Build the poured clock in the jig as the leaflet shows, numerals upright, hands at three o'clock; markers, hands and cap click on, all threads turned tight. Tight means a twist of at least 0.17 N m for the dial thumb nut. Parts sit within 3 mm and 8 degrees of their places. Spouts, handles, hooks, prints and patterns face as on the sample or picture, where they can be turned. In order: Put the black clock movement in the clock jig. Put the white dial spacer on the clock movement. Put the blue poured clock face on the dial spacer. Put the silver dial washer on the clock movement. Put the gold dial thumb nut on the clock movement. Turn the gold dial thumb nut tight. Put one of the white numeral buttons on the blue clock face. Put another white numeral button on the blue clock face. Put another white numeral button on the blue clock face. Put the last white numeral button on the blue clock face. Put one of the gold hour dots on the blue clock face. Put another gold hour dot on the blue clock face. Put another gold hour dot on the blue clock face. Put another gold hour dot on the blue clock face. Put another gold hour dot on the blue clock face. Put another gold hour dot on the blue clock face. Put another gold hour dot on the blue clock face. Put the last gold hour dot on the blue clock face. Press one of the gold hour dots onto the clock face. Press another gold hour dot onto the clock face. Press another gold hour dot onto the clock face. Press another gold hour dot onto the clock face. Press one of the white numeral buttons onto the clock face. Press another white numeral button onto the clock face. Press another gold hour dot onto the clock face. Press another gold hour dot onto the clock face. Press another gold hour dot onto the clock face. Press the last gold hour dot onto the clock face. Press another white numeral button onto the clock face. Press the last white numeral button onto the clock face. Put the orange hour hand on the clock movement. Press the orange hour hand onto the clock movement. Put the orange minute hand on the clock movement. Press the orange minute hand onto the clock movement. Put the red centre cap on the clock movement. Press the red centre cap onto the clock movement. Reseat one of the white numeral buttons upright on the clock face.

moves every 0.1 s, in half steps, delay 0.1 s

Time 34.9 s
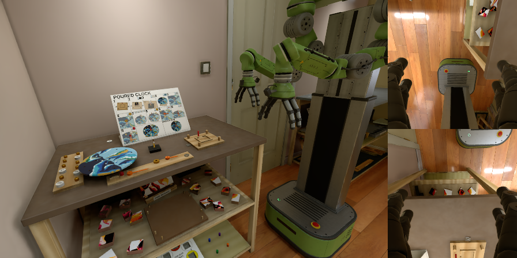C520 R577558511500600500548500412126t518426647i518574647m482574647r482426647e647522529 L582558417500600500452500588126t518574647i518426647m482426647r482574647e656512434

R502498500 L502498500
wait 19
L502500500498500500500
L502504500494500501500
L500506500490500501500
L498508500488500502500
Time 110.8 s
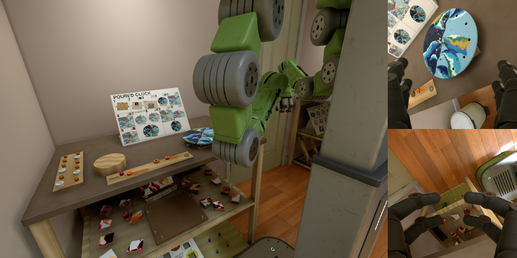C520 R627574501500600500501500400030t518477631i518523631m482523631r482477631e620530427 L534565434445570546579561502126t518575647i518426647m482426647r482574647e525551349

L497458507500508498500
L491448520499518494500
L481460537494534487500t500495500i500506500m500505500r500494500
L474484556489550481500t500489500i500511500m500511500r500489500
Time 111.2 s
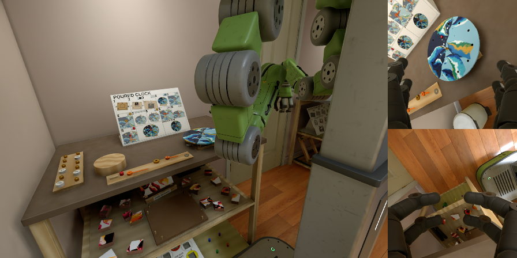C520 R627574501500600500501500400030t518477631i518523631m482523631r482477631e620530427 L533557436449571549580560497126t518574647i518426647m482426647r482574647e527550350

L468504568489560479500t500489500i500511500m500511500r500488500
L466516572487564482500t500491499i500510499m500510499r500489499
L464520568485566484500t500494499i500510499m500510499r500489499e520504564
L461522562484566488500t500494500i500511500m500510500r500489500e501500585
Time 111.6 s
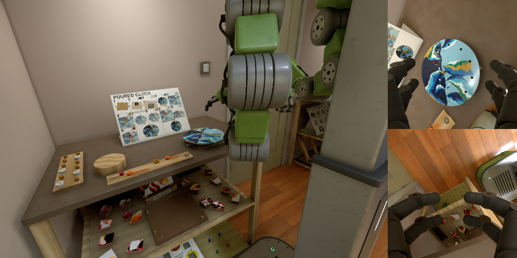C520 R627574501500600500501500400030t518477631i518523631m482523631r482477631e620530427 L528557450482581555578546458108t518562647i518438647m482438647r482561647e533551353

L458522555484566490500t500494500i500512500m500511500r500488500
L454520545485566494500t500493500i500512499m500512500r500487497
L451518536485566496500t500493500i500512495m500511496r500488493
L450518528488568498500t500492500i500512489m500511491r500487487
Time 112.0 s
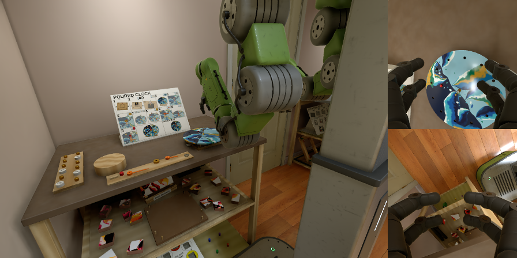C520 R627574502500600500501500400030t518477631i518523631m482523631r482477631e620530427 L520562463515588545550533420086t518554647i518452647m482451647r482547646e530549372

L448516520490568500500t500492499i500513485m500513485r500488487
L446516514492566501500t500491496i500511489m500512488r500489491
L445516510492566501500t500491492i500510494m500511492r500490496
L443516509490568503500t500490489i500508498m500509497r500492499
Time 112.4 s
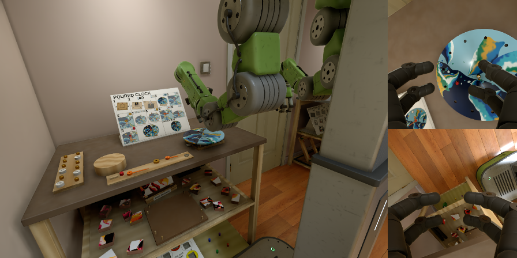C520 R627574501500600500501500400030t518477631i518523631m482523631r482477631e620530427 L508566467534591525504525403059t518544645i518469633m482468634r482531632e519541389

L441516509493568505500t500488488i500504499
L441516509493566505500t500490491i500504499
Re500502502 L441518509493566507500t500492496i500502500e463430562
L439518509495566509500t500494499m500501500e467444562
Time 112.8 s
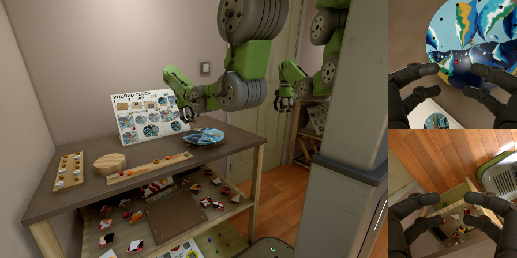C520 R627574501500600500501500400030t518477631i518523631m482523631r482477631e620530427 L495570469538592500455519413039t518530632i518475631m482476631r482523631e509528403

L439518509497566509500t500501502e470460559
L441518509498568510500t500497500
L442516505500568510500e482484545
L447516496499568508500
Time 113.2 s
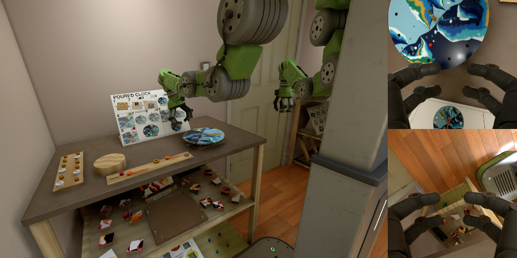C520 R627574502500600500501500400030t518477631i518523631m482523631r482477631e620531427 L481574471528594479417513446034t518527632i518477631m482477631r482523631e502518416

L453516485499568508500e500504514
L464516473499568508500e512514496
Re500500502 L475516457497568509500e523526476
L489514437495568507500
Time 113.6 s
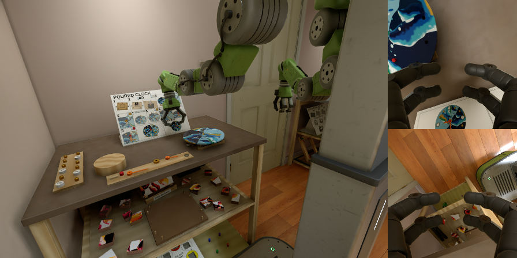C520 R627574502500600500501500400030t518477631i518523631m482523631r482477631e620531427 L470577468510594469401509494031t518523631i518477631m482477631r482523631e501517420

L506510420493564507500
L522508404489556510500
L533504394487548510500
L541502393487542510500
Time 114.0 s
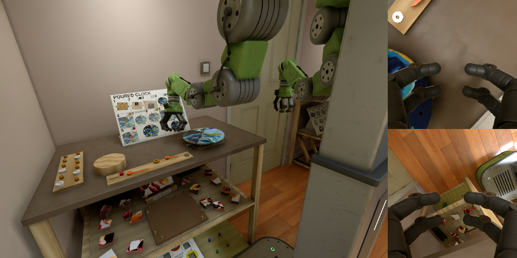C520 R627574501500600500501500400030t518477631i518523631m482523631r482477631e620531427 L470580452489593464408504540031t518523631i518477631m482477631r482523631e511529406

L543502393489540510500
L541504395490540512500
L540506399490538512500
L537508410492532511500
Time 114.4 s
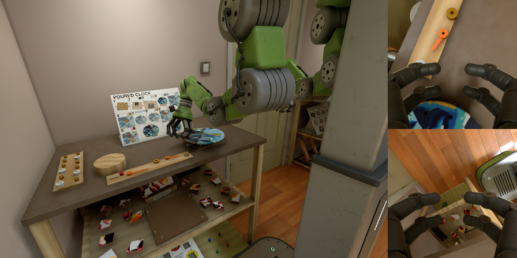C520 R627574501500600500501500400030t518477631i518523631m482523631r482477631e620531427 L478580430470589465426501567031t518523631i518477631m482477631r482523631e525539381

L528516431495524509500
L515524463497512505500
L504522485498504500500
hold
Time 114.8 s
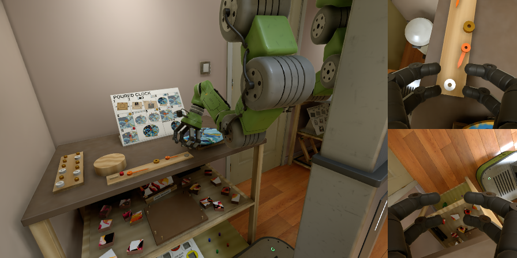C520 R627574501500600500501500400030t518477631i518523631m482523631r482477631e620531427 L484582416458585469439499579031t518523631i518477631m482477631r482523631e533547364

L500504498
hold
hold
L501510496
